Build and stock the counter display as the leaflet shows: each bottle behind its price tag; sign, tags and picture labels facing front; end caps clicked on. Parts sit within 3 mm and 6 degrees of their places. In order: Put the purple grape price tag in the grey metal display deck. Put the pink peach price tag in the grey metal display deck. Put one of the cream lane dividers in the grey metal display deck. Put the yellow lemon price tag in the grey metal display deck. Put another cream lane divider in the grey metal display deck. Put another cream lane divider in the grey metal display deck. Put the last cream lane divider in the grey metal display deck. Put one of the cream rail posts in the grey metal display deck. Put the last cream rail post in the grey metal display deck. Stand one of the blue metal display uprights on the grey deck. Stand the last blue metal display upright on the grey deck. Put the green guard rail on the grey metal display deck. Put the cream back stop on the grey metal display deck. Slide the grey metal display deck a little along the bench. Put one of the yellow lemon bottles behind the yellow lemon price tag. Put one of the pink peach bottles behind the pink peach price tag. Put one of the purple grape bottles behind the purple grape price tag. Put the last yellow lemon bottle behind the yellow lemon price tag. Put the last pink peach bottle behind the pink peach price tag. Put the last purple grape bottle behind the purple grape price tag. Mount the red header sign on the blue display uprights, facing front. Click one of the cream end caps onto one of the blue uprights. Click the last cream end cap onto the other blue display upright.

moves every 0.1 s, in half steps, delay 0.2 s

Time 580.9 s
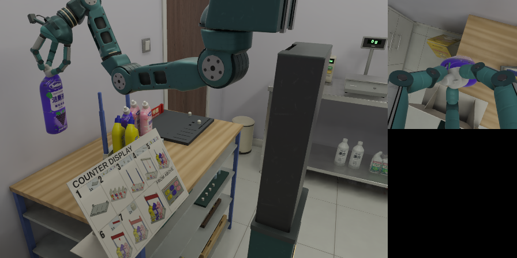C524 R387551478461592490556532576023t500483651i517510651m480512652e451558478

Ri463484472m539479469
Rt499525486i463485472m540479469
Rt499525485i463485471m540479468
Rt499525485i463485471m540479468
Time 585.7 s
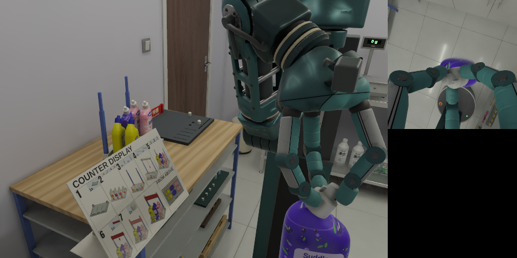C524 R544549319512592462422533554023t500483652i517510651m480511652e542557382

Rt499522488i462488471m541479466 B482500471
Rt499521488i462488471m541479466 B476500457
R505488518t499521488i462488471m541479466 B470501446
R500490514t499521489i462488472m541479467 B463501436
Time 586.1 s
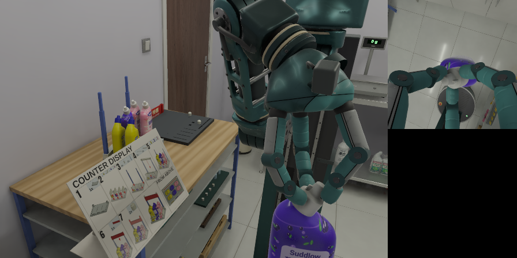C524 R539550322511592462424532557023t500483652i517510651m480511652e540557387

Rt499521489i462488471m540480467 B458502427
R500496503t499521489i462488472m541479467 B455503419
Rt499521489i462488472m541479467 B452504414
R503494506t499521489i462488472m541479466 B450504413
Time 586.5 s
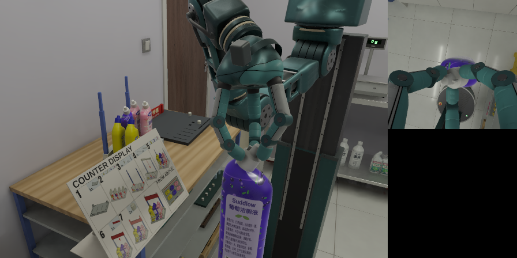C524 R523550347505592460434533568023t500483652i517510651m480511652e535557409

Rt499521489i462488472m541479467 B449505412
Rt499521489i462488471m541479466 B450505412
Rt498521489i462488472m541479467 B451505415
Rt498521489i462488472m541479467 B453504422
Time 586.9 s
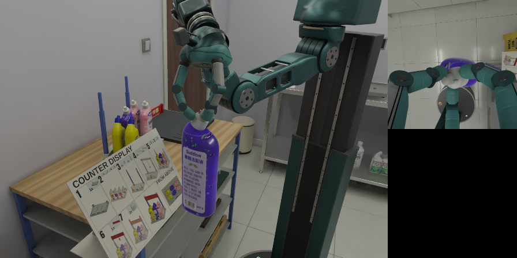C524 R506550384495592460452533581023t500483652i517510651m480511652e532557442

Rt498521489i462488472m540480467 B456504428
Rt498521489i462489471m541479466 B461503436
R503496497t498521489i462489472m541480467 B466503444
Rt498521489i462489472m541479466 B472502456
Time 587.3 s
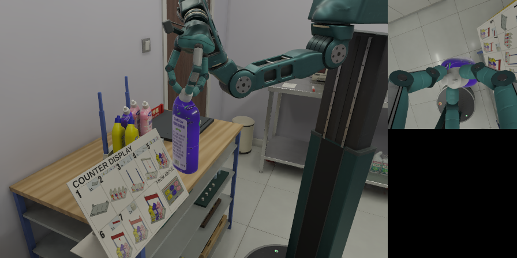C524 R499550423486592462472533590023t500483652i517510651m480511652e537557474

R499496496t498521489i462489472m540480468 B478502467
Rt498521489i462489472m541480467 B485502479
R499496494t498521489i462489472m540480467 B493501489
R499498494t498520490i462489472m541479467 B500501494
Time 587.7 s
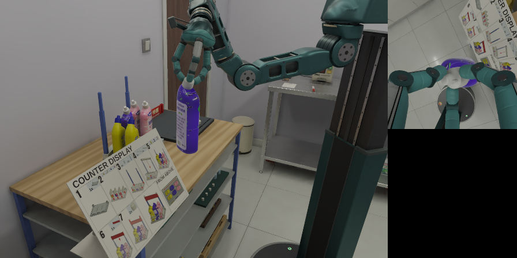C524 R500549448481592465485533593023t500483652i517510651m480511652e545557492

Rt498521489i462489472m540480467 B508501488
Rt498520490i462489472m541480467 B514501474
R497498505t498520490i461489472m541480467 B520500458
Rt498520490i461489472m541480467 B526500446
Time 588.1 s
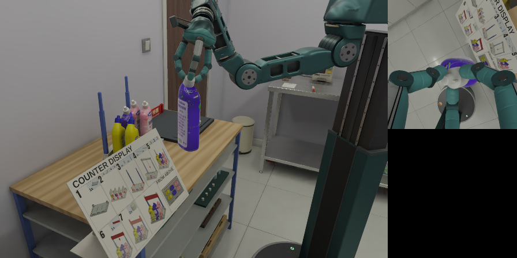C524 R500549450480592465487533594023t500483652i517510651m480511652e545557494

Rt498520490i461489472m541480467 B531499437
R497496506t498520490i461489472m541480467 B536499428
Rt498520490i461490472m541480467 B539498420
R500496502t498520490i461490472m541480467 B542497415
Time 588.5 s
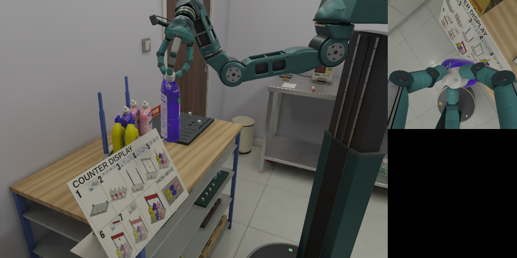C524 R483549467476592468499533595023t500483652i517510651m480511652e533557505

Rt498520489i461490472m540480467 B544497411
Rt498520490i461490472m541479466 B545496411
Rt498520490i461490472m541480467 B544496412
R505494505500502500500t498520490i461490472m541480467 B542496414
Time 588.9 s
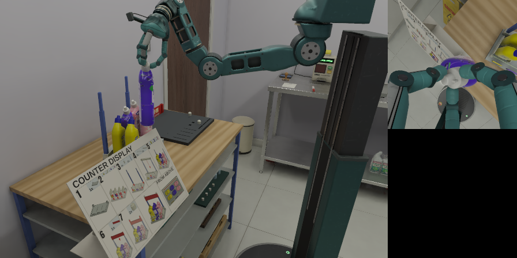C524 R459550501469592474519533593023t500483652i517510651m480512652e517557527

R507494502t498520490i461490472m541480466 B540496421
Rt498520490i461490472m540480467 B537497428
Rt498519490i461490472m541480466 B533497437
R505494496t498520490i461490472m541480467 B528498447
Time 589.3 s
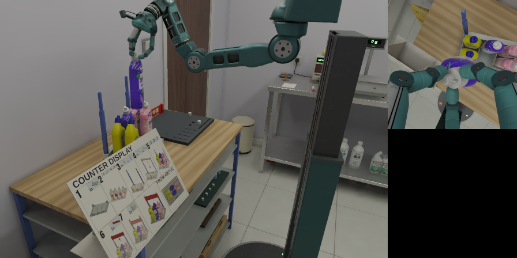C524 R444550543464592482541532585023t500483652i517510651m480511652e506557554

Rt498519490i461490472m541480467 B523498458
Rt498520489i461490472m541480466 B516498471
R506492494t498520490i461490472m540480467 B509499484
R506492491500498500500t498519490i461491472m541480466
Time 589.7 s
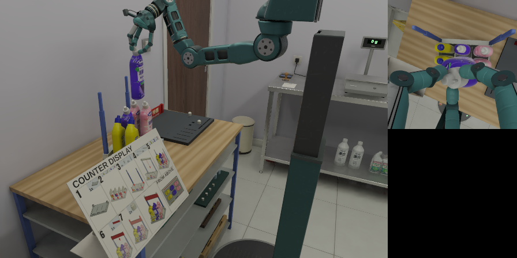C524 R438550572462592488554532577023t500483652i517510651m480511652e502557573

Rt498519490i461491472m541480467
Rt498519490i461491472m541480467
Rt498519490i461491472m540480467
Rt498519490i461491472m541480467
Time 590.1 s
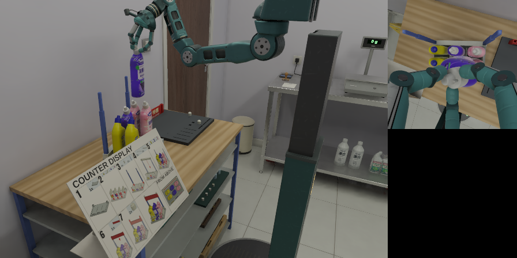C524 R438550576462592489556533576023t500483652i517510651m480511652e501557576

Rt498519490i461491472m541480467
Rt498519490i461491472m541480467
Rt498519490i461491472m541480467
Rt498519490i461491472m541480466
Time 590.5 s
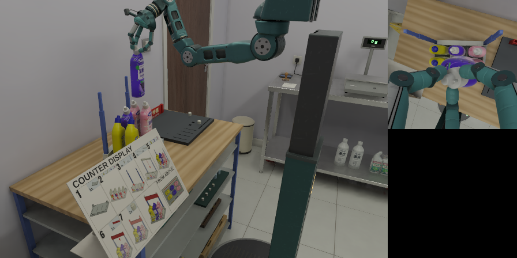C524 R438550576462592489556532576023t500483652i517510651m480511652e501557576

Rt498519490i461491473m541480467
Rt498519490i461491473m541480467 B500500500
Rt498519490i461491473m541480467
R504510491498494501500t498519490i461491472m541480466
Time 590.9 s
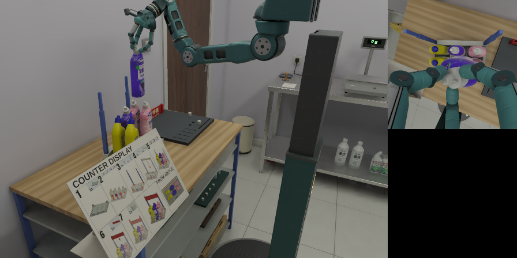C524 R438549576462592489556532576023t500483652i517510651m480511652e501557576

R506528480495488503500t498519490i462491472m541480466
R515554472492484503500t498519490i462491473m541480466
R525572472488484500500t498519490i462491473m540481468
R539586475492492498500t498519490i462491473m541480466
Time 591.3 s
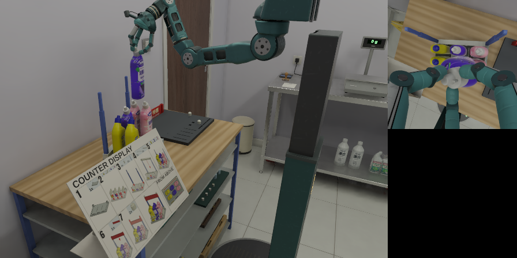C524 R438553574462591486553534578023t500483652i517510651m480511652e502560575

R550592478495502496500t498519490i462491473m540480467
R549598476501508494500t498519490i462491473m541480466
R541600474506510494500t498519490i462491473m541480466
R523598473510506496500t498519490i462491473m540481468
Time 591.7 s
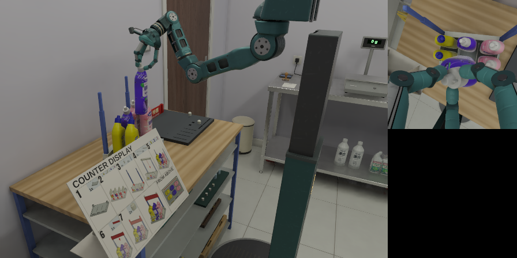C524 R443567569463590479548538579023t500483652i517510651m480511652e508577573

R508594476511502498500t498519490i462491473m541481467
R501578483507500500500t498519490i462491473m540481468
R499556491505500504500t498519490i462491473m541480466
R501528497t498519490i462491473m541481467
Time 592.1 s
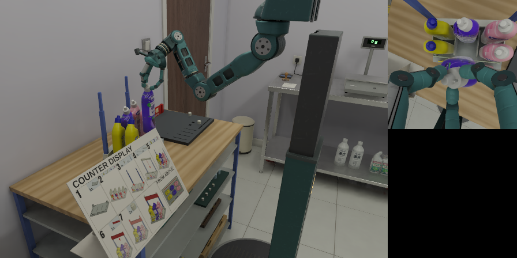C524 R450591564465593486553532578023t500483652i517510651m480511652e516594564

R503508501t498519490i462491473m541481467
Rt498519490i462491473m541481467
Rt498519490i462491473m541481467
Rt498519490i462491473m541481467
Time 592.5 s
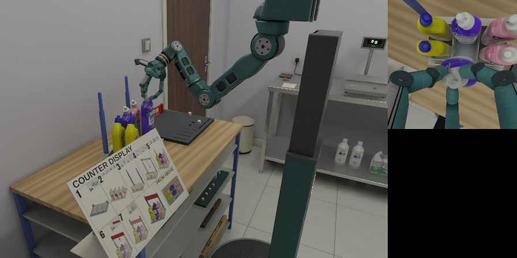C524 R450600563463592488552531579023t500483652i517510651m480511652e520599560

Rt498519490i462491473m541481467
Rt498519490i462491473m541481467
Rt498519490i462491473m541481467
Rt498519490i462491473m541481467
R502494499t498519490i462491473m541481467
R502494499t498519490i462491473m541481467
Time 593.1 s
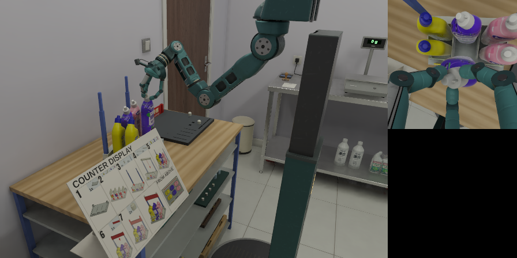C524 R450600563463592488552531579023t500483652i517510651m480511652e520599560

Rt498519490i462491473m541481467
Rt498519490i462491473m541481467
R498496501t498519490i462491473m541481467
R489498505500502500500t498519490i462491473m541481467
R472500508t498519491i462491474m541481468
R453500508t498519490i462491473m541481467
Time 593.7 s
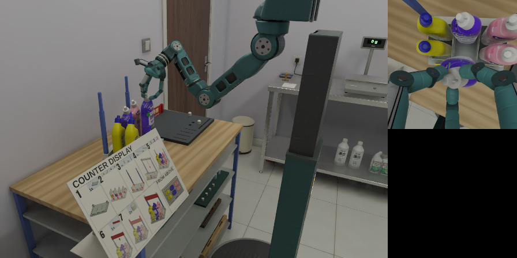C524 R449600563463592488553531579023t500483652i517510651m480511652e520599560

R449506509t498519490i462491473m541481467
R465524505t498519490i462491474m541481467
R487542501t498519491i462491474m541481467
R500554500t498518490i462491474m541481466
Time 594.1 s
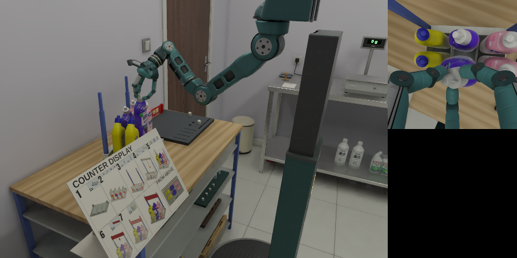C524 R441601565464592488553531579023t500483652i517510651m480511652e516596561

R503554501t498519491i462491474m541481467
R503546501t498519490i462491474m541481467
R503530501t498519491i462491474m541481467
R502512499t498519491i462491474m541481467
